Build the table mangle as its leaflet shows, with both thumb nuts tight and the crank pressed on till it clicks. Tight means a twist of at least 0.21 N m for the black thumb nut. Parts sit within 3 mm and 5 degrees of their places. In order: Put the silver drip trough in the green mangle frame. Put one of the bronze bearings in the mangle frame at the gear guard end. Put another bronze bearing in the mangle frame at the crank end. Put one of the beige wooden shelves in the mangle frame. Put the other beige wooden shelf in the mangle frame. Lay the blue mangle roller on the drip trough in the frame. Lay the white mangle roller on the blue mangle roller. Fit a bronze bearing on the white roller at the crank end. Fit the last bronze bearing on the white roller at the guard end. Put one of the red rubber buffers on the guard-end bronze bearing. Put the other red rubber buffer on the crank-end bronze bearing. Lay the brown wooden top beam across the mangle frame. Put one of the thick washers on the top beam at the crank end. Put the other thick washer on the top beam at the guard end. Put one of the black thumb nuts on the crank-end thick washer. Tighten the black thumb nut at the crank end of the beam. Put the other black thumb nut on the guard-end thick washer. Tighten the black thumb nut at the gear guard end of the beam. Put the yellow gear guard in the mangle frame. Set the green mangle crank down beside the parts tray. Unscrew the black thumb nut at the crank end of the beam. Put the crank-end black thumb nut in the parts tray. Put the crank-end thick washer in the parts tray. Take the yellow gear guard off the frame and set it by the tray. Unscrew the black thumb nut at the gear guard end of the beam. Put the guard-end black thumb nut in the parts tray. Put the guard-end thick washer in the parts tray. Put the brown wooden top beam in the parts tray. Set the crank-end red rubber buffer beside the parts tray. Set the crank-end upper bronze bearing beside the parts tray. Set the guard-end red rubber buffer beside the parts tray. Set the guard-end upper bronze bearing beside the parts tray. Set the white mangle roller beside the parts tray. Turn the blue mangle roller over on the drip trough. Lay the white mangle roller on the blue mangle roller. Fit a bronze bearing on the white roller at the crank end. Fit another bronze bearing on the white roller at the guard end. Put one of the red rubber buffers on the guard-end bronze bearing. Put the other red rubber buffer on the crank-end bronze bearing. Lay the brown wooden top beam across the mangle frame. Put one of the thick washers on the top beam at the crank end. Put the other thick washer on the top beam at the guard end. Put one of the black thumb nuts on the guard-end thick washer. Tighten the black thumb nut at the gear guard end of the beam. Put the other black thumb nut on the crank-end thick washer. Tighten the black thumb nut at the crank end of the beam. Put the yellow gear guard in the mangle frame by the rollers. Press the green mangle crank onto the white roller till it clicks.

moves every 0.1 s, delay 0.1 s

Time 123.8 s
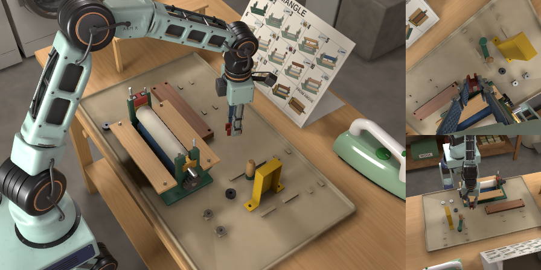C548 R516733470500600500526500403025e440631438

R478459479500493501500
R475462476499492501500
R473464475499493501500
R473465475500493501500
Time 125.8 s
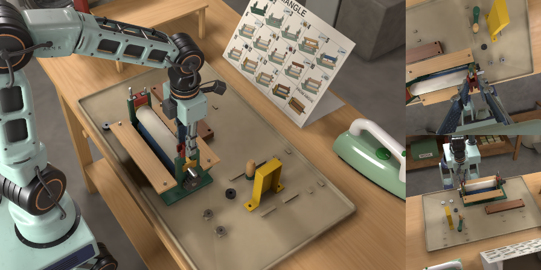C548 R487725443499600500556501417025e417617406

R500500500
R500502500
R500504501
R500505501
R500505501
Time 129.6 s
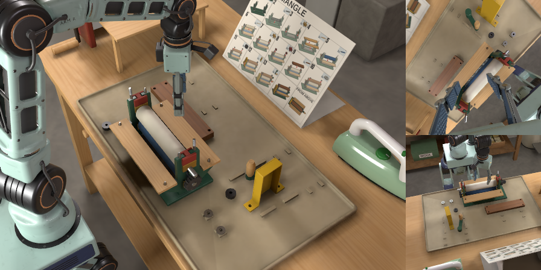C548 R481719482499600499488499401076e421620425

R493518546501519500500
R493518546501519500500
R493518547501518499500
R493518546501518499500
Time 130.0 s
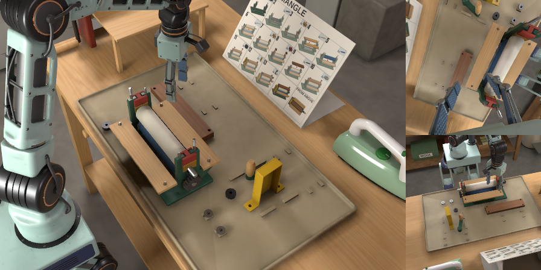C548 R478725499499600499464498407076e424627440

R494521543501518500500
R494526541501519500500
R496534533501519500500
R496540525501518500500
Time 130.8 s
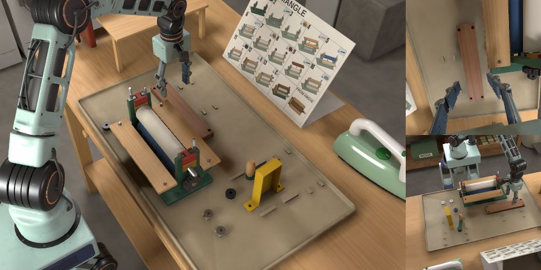C548 R475755524499600499421499439076e426644463

R501515499501505500500
R500509499500502500500
R500504500
R500502501
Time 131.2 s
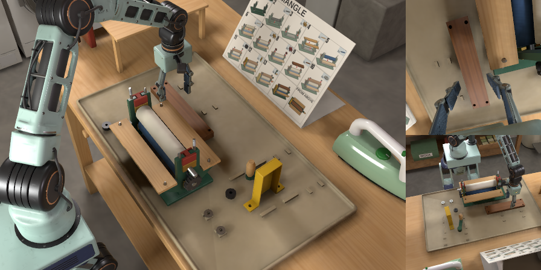C548 R475759523499600500418499443076e426646465

hold
R500500500
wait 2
R500508500
R500516500
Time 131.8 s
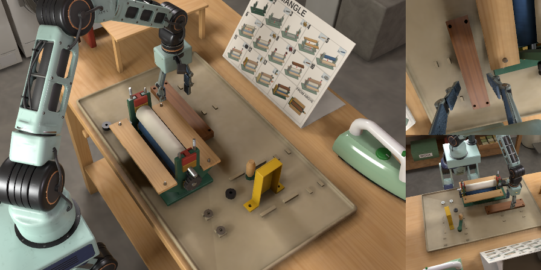C548 R475761524499600500418499443076e426646465

R500520500
R500518500
R500512500
R500508500
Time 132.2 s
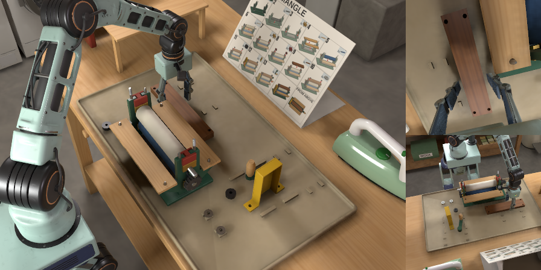C548 R475768524499600500418499443076e427650468

R500504500
hold
hold
R500500500500500499460
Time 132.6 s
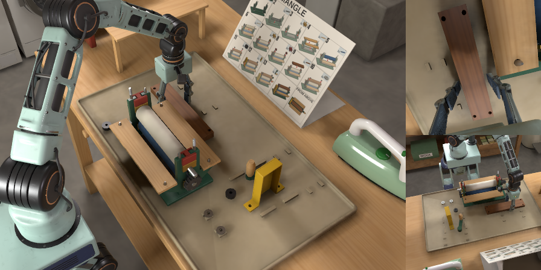C548 R475769524499600500418499443076e427650468

R500500500500500499460
R500500500500500500460
R500500500500500500460
R500500500500500500490
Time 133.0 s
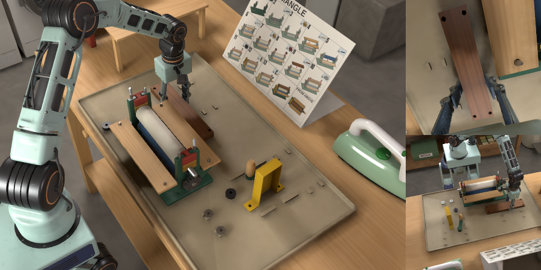C548 R475769524500600500418500443059e427650468

R500500500500500500490
R500497500500500500490
R500491500
R500482500
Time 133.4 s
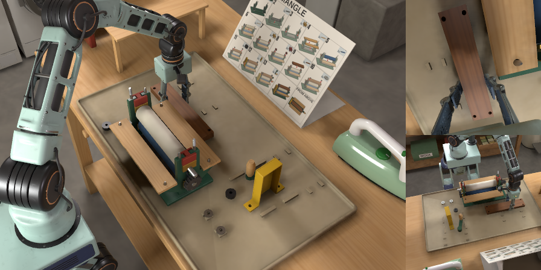C548 R475767524500600500418500443059e427649468

R500472500
R500462499
R500454499
R500450500
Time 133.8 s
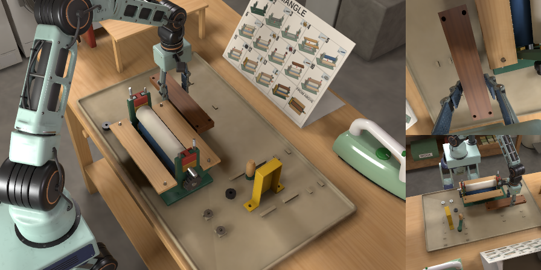C548 R475753523500600500418500443059e425643463

R500448500
R500449497
R498450493
R497454485
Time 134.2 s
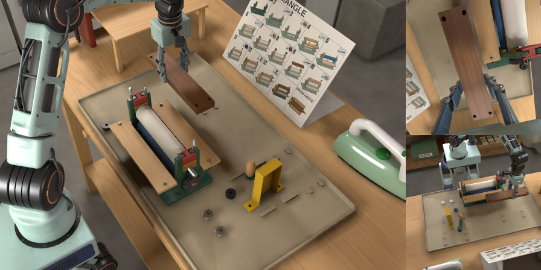C548 R474728521500600500418500443059e422636455

R495459474
R493468463
R491477457
R491484453
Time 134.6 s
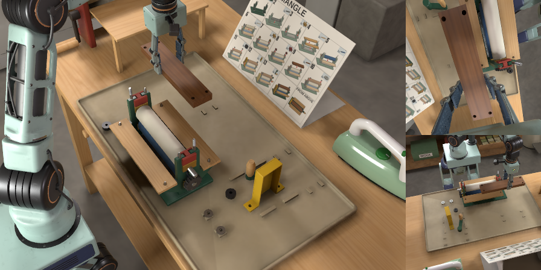C548 R471716505500600501418501443059e418626440

R490488451499501501500
R490489451
R491489452
R492493457
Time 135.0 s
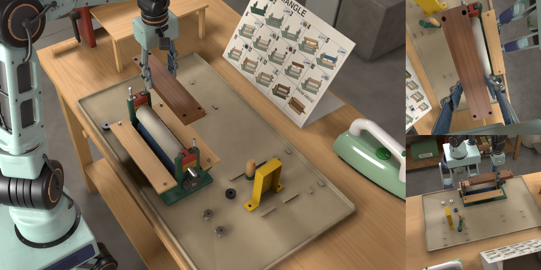C548 R467711484500600501417500444059e415618420

R493500464
R495506475
R497510486
R499510495
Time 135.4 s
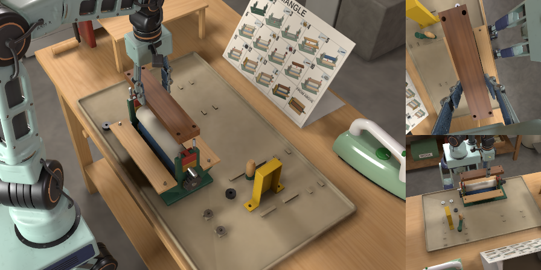C548 R465714475499600500417500444059e413616409

R500507499
R500503500
R500501500
hold
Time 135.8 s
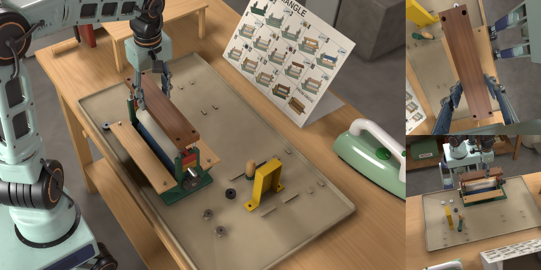C548 R465716475499600500417499444059e414616410

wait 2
R499500500
R499502501
R500503501500499499500
R500504500
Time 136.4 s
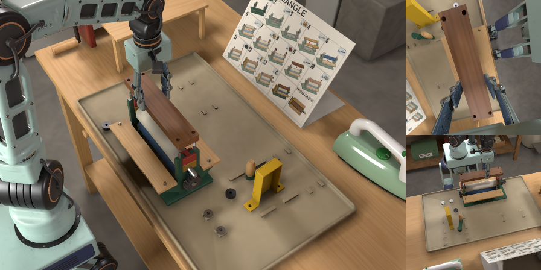C548 R465716475500600500417500444059e414616410

R500504500
R500504500499500500500
R500504500
R500504500499500499500
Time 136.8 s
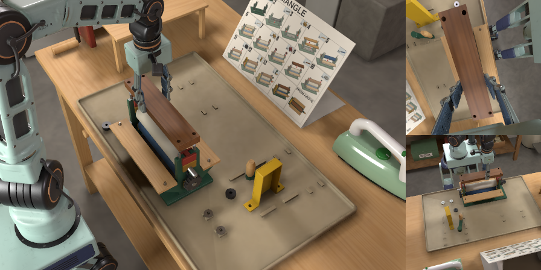C548 R465718475500600499418500443059e414617411

R500504500
R499503500
hold
hold
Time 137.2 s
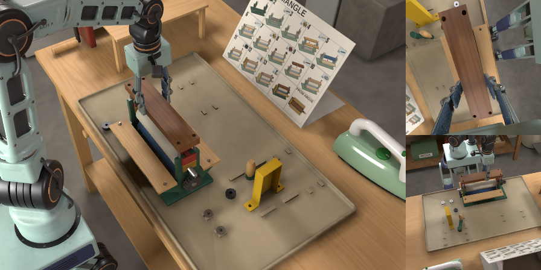C548 R465720475501600499418500443059e414617412

hold
R500505500
R500510500
R500514500
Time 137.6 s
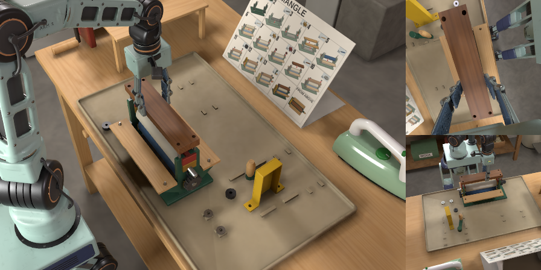C548 R465723475501600499418500443059e414617413

R500513500
R500510500
R500506500
R500503500
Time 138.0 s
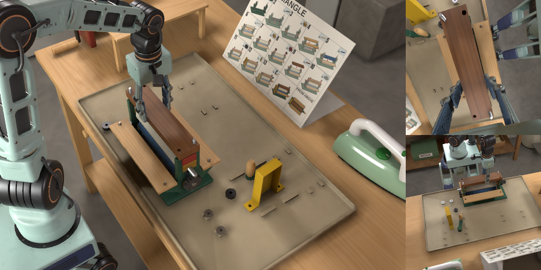C548 R465728475501600499418500443059e414617415

R500502500500500500515
R500501500500500500513
hold
hold
